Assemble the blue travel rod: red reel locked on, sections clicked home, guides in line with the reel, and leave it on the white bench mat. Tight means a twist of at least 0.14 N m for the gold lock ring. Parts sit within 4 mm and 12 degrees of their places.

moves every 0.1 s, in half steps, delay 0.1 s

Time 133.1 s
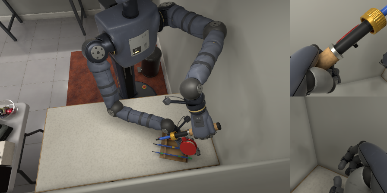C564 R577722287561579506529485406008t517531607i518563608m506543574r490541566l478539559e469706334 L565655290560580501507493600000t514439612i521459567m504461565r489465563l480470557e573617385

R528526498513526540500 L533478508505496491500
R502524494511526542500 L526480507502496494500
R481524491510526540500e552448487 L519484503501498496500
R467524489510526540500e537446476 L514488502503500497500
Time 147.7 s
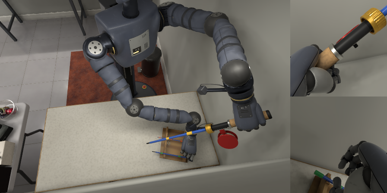C564 R563735276496596474484474405009t518530606i518563607m507543574r490540566l479539560e490684329 L589631292562578509501487599000t514439612i521459567m504461566r490465563l480470557e571610387

hold
hold
hold
hold
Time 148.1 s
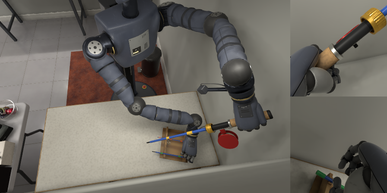C564 R563735276496597474484474405009t518530606i518563607m507543574r490540566l479539560e490684329 L589631292562578509502487599000t514439612i521459567m504461565r490465563l480470557e571610387

hold
hold
L497502503
hold
hold
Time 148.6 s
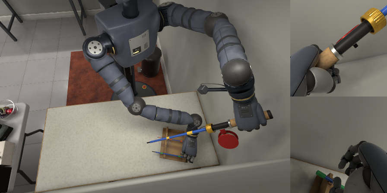C564 R563735276496597474484474405009t518530606i518563607m507543574r490540566l479539560e490684329 L589631292562578509502487599000t514439612i521459567m504461565r490465563l480470557e572610387

hold
R500526494e507492498
R499546489502500501500e514488505
R499544489e516490509
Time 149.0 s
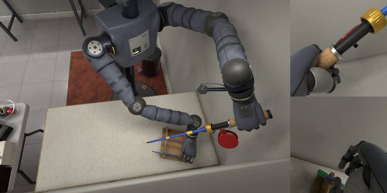C564 R563740274496597474484474405009t518530606i518563607m507543574r490540566l479539560e492683330 L589631292562578509502487599000t514439612i521459567m504461566r490465563l480470557e572611387

R499536492e512494508
R498530493e512496508
R498524496e508500507
R500514497 L499500502
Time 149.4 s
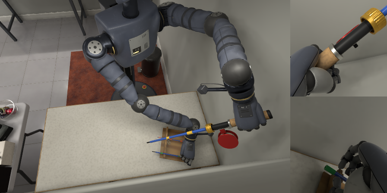C564 R563746273496597475484474405009t518530606i518563607m507543574r490540566l479539560e495683332 L589631293562578509502487599000t514439612i521459567m504461566r490465563l480470557e572610387

R498510499500502500500
Rt499501500
Rt499501500
Rt499504500i500496500
Rt499505500
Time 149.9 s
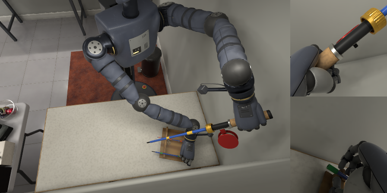C564 R563747273496597475483475405008t518530606i518563607m507543574r490540566l479539560e496683333 L589631292562578509502487599000t514439612i521459567m504461566r490465563l480470557e572611387

Ri500495500
Ri500495500
Ri501495500
Rt500502500i501495500
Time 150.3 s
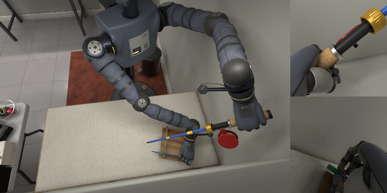C564 R563747273496597475483474405000t518535606i518557608m507543574r490540566l479539560e496683333 L589631292562578509502487599000t514439612i521459567m504461566r490465563l480470557e572610387

Rt499503500i500501500
Rt499503500i499501500
R500502500t499501498i500496498m500500499
Rt500504497i502491496m500500497r500500497l500500497
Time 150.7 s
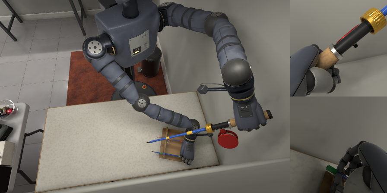C564 R563747273496597475483474405000t518537606i519556608m507543574r490540566l479539560e496683333 L589631292562578509502487599000t514439612i521459567m504461566r490465563l480470557e572610387

Rt500507495i502489494
Ri502491495m500500497r500500497
Rt501509496i502491495m500500497r500500497l501501498
Rm500500497l501501498
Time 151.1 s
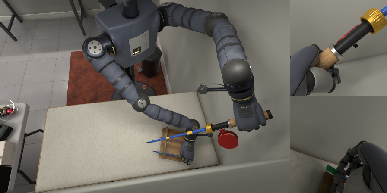C564 R563747273496597475483474405000t518536606i520554608m507544571r490540563l479539557e496683333 L589631292562578509502487599000t514439612i521459567m504461566r490465563l480470557e572610387

Rm500500497r500500497l501501498
Rm500500497r500500497l500500498
hold
R503502500i499490494m500500497r500501497l500500498
R503504500
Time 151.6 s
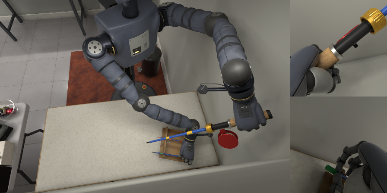C564 R563747273496597475483474405000t519537606i522554608m507544566r490540559l479540553e496683333 L589631292562578509502487599000t514439612i521459567m504461566r490465563l480470557e572610387

Rt500507496i499492495m500501498l500501498
Rt500508495i499491494m500501498r500501499
Rt500507496i499492495
Rt500504498i499495497m500501499r499502499l500501499
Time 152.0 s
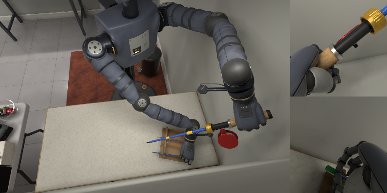C564 R563747273496597475483474405000t518537606i520554608m507545563r490541557l478541551e496683333 L589631292562578509502487599000t514439612i521459567m504461566r490465563l480470557e572610387

R500498500t501503499i500496498
R500490500t501503498
R502480501m500500501l500500501
R502470501t500503498
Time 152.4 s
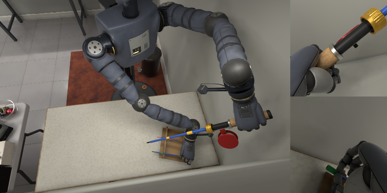C564 R563745273496597475483474405000t519536606i519554608m507545563r490543556l478542551e495682332 L589631292562578509502487599000t514439612i521459567m504461566r490465563l480470557e572611387

R499456502498500499500r500500501e479480466
R495438503496498499500
R480436514490496499500t500504498
R458450532481494497500t500505498i501495497r500501499
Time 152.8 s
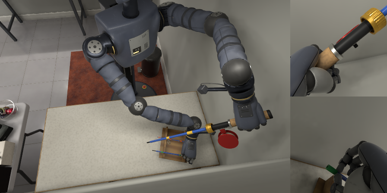C564 R562734274497596472484472405000t519536606i519554608m507545563r490542557l478542552e488679323 L589631292562578509502487599000t514439612i521459567m504461566r490465563l480470557e572610387

R442466545477490496500t500506497i501494496
R425470552473488495500t500507497i501493496l501500499e411508453
R411470555468488494500t500508496i501492495e407502458
R400474553468488491500t501509496i502491495m500500499e403504465
